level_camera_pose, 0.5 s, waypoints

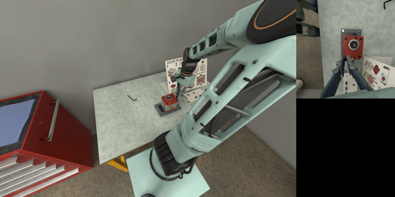R 206 500 451, 0 100 0, -63 0 77, 10. Base. Camera 662, 0 76 65, 100 0 0
R551625363500600500437500577010 B500500500

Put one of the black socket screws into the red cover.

R551631363500600500437500577000
